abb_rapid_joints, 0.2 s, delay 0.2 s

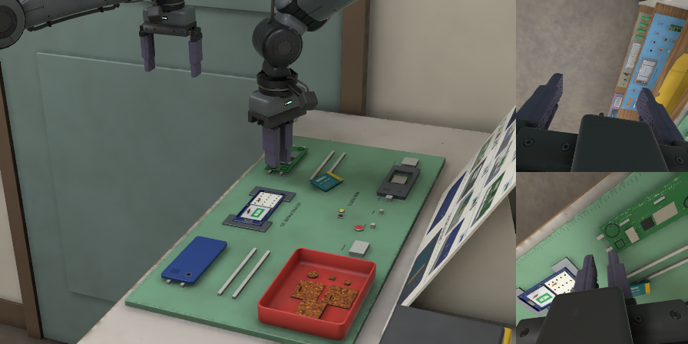R joints 34 59 -79 112 -60 -38 63, 278 -279 52, 0 0 -100, 91 -41 0, 17. L joints 14 -7 -27 85 -2 -101 30, 463 17 126, 0 0 -100, 0 -100 0, 94. Torso joints 623. Base. Camera -965 -754 661, 83 34 -43, 37 -93 -2
T_ROB_R: MoveAbsJ [34.1,58.9,-79.0,111.5,-60.2,-37.7,63.3], vmax, fine, tool0;
T_ROB_R: g_MoveTo 16.9;
T_ROB_L: MoveAbsJ [13.6,-7.5,-27.1,85.4,-1.7,-100.9,29.8], vmax, fine, tool0;
T_ROB_L: g_MoveTo 94.0;
Set_torso [622.7];
Set_base [0.0,0.0,0.0];

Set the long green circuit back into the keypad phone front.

T_ROB_R: MoveAbsJ [39.4,55.1,-79.8,105.1,-62.8,-34.0,40.2], vmax, fine, tool0;
T_ROB_L: MoveAbsJ [13.6,-7.5,-27.1,85.4,-1.7,-100.9,29.7], vmax, fine, tool0;
Set_base [-0.1,-0.1,0.0];
